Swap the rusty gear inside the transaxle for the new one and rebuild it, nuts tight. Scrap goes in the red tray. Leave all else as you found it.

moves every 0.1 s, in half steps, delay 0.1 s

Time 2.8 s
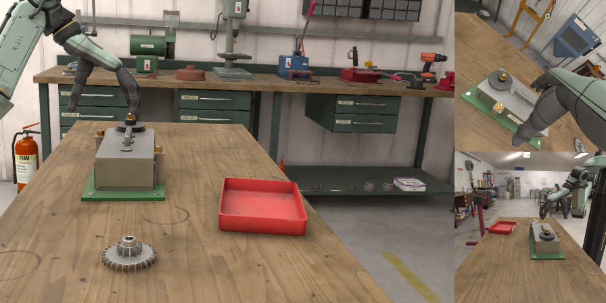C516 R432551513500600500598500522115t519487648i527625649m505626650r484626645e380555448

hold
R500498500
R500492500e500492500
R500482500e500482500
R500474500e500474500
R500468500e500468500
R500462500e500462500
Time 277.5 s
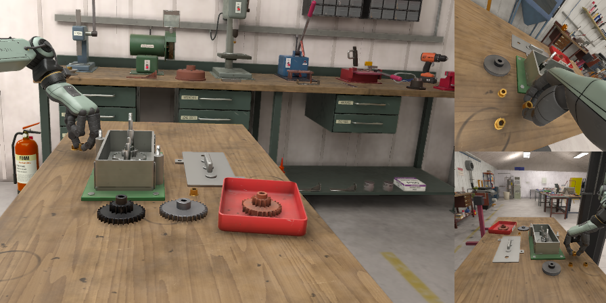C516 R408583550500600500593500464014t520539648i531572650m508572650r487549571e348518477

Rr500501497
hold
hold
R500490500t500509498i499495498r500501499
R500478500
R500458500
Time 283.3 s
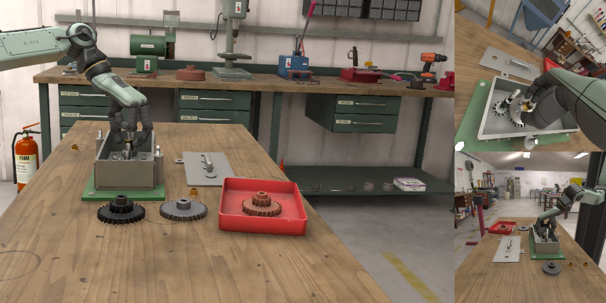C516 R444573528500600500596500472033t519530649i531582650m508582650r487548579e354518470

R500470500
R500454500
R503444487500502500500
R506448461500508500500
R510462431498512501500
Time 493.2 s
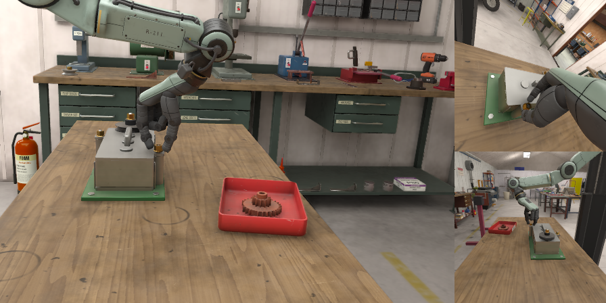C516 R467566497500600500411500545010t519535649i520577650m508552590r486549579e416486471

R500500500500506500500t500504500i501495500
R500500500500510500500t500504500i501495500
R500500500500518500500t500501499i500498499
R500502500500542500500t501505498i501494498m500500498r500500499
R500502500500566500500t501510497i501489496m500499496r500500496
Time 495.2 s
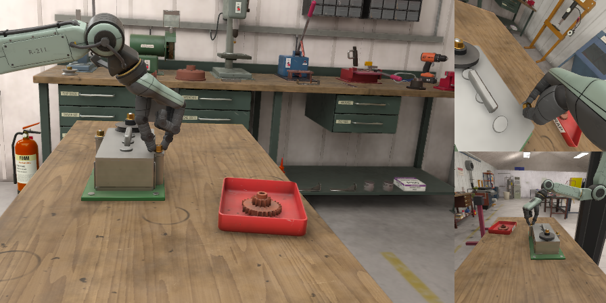C516 R467567496500600500587500550003t519541648i522571650m508554576r486552567e360518461

R498500501499552498500
R500498500498552501500
R501498502498552501500
R501500502498554501500
R498498501498556501500
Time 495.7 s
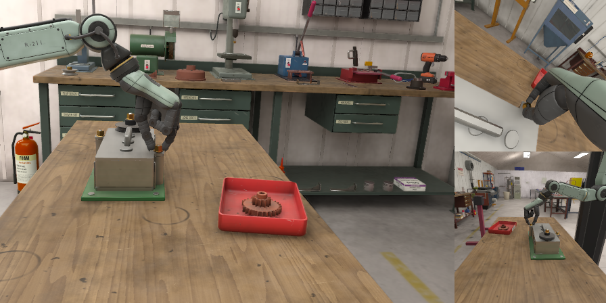C516 R467567496500600501600500502003t519541648i522571650m508554575r486552567e357519462

R500498500498558501500
R501500502498562501500
R501498502498566501500
R501498502498570501500
R501498502498574501500
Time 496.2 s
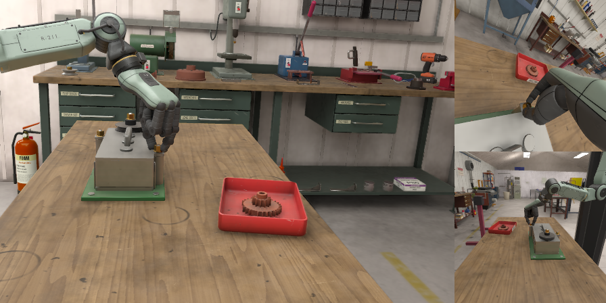C516 R467567496500600501585500447003t519541648i522571650m508554575r486552567e363517468

R501498502499576502500
R501498502499578502500
R501498502497578503500
R501498502499578502500
R500498500499572502500
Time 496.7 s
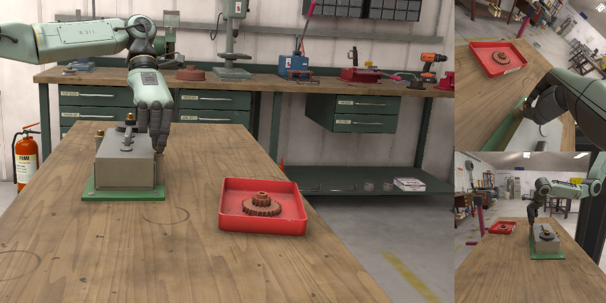C516 R467567497501600501529500404003t519541648i522571650m508554575r486552567e380510480

R500498500499544502500
R500498500499516502500
hold
hold
hold
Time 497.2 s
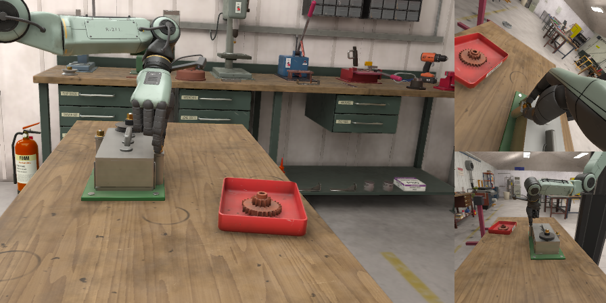C516 R467567497500600500494500400003t519541648i522571650m508554575r486552567e390503485

hold
hold
hold
hold
R501498498500496500500t502506498i501494498
R499498498500492500500t499500500i500499500
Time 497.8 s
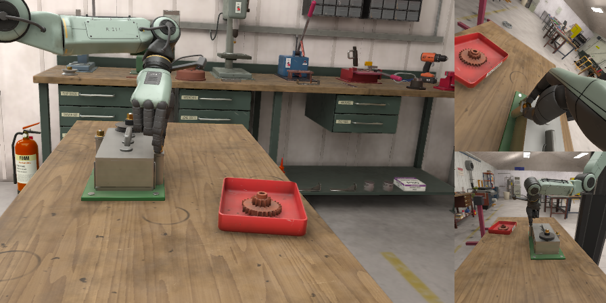C516 R467567497500600500495500400003t519541648i522571650m508554575r486552567e390503485

R500498500500486500500t500499500i500501500
R500498500500476500500i500501500
R500500500500452500500i500501500
R498500501500428500500t500499500i500501500
R498500499500418500500t500495500i499505500m500500501r500500501
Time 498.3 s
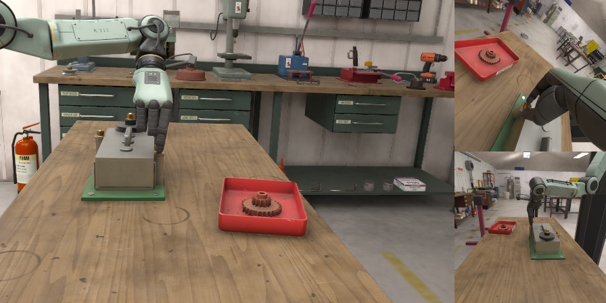C516 R468567497499600500524500403006t519539649i521573650m508554575r486552567e384507482

R498500499502416499500t500494500i499506500m500500502r500498505
R498502499501418498500m500498509r500497508
R499502498501420498500t501499500i500502500m500499506r500497508
R500500500499424498500m500499508r500499506
R500500500499428498500t500501500i500499500m500500506r500500504
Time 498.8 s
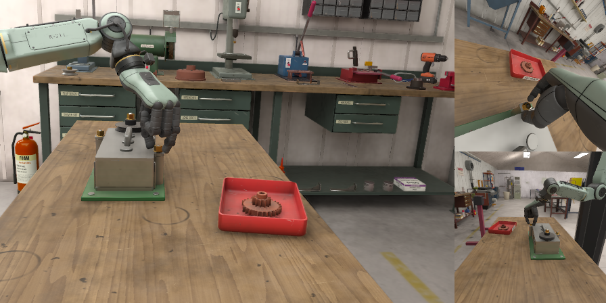C516 R467567496499600500585500447014t519533649i521579650m508552582r486548576e365516470

R500502500502434499500m500500506r500500503
R500500500502438499500m500500503
R500500500502440499500m500500502
R499500498502442499500
R500500500502444499500
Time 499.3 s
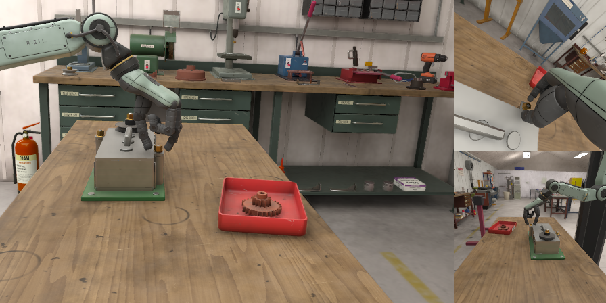C516 R467567496500600499600500505013t519534649i521579650m508552589r486548579e357519463

R500500500502444499500
R500500500502444499500
R499500498500444500500
R499502498501442502500
R500500500501438502500
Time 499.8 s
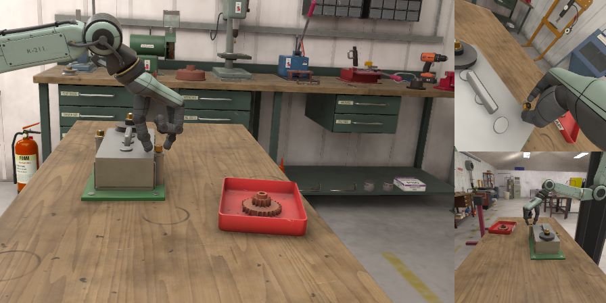C516 R467567496500600499583500556013t519534649i521579650m508552589r486548579e360518461

R500500500500434500500
R500500500500430500500
R500500500501426502500
R502500499501422502500
R502500499501418502500
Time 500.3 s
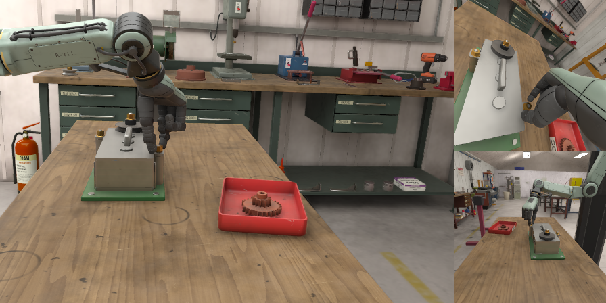C516 R467567497501600500531500595013t519534649i521579650m508552589r486548580e374514460

R499500498499414502500
R500500500499412502500
R500498500499414502500
R500498500499414502500
R498500501498416501500
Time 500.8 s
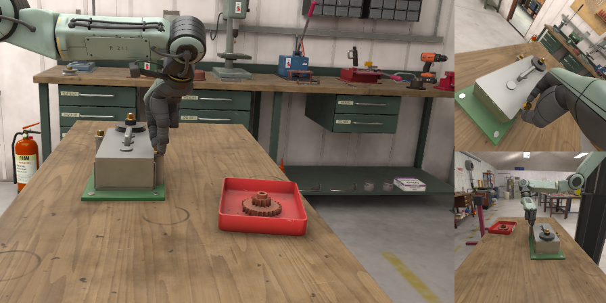C516 R467567496500600500453500588013t519534649i521579650m508552589r486548580e399502462

R498498501498416501500
R498498501498422501500
R500498500498452501500
hold
R498498501498498501500
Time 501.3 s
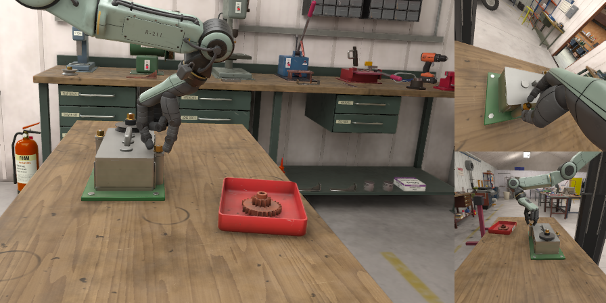C516 R467567496500600500411500545013t519534649i521579650m508552589r486548580e415487471

hold
R500500500t500502500i500498500
Rt500505500i500495500
R500500500500504500500i500495500
R500500500500506500500t500505500i501494500
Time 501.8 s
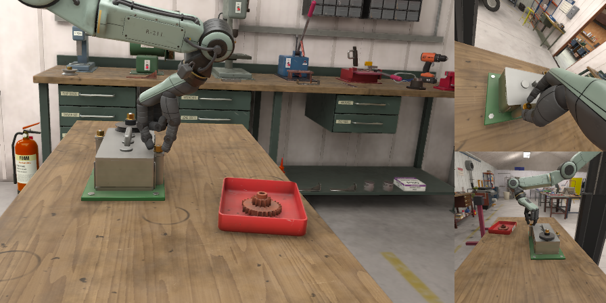C516 R467567496500600500411500545008t519537649i521576650m508552589r486548580e416486471

R500500500500508500500t500504500i501495500
R500500500500510500500t500504500
R500500500500518500500t500503499i500495499
R500500500500542500500t501508497i501491496m500500497r500500497
R500502500500566500500t501511496i502487495m500499496r500500496
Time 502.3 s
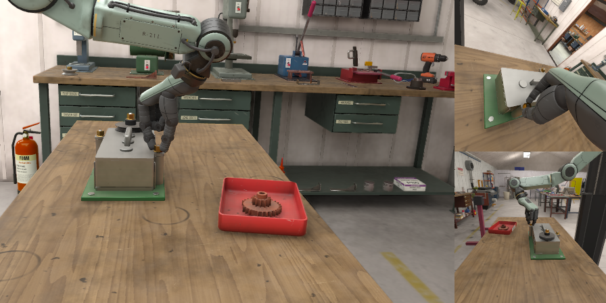C516 R467567497500600500418500557003t519540649i521572651m508552589r486548579e414488470

R499500498500578500500
R499498498502580499500t501511497m500500496r500500497
R500500500501580498500m500500496r500500497
R500500500499582498500t502511497m500500496r500500497
R500498500500582500500m500500496r500501497
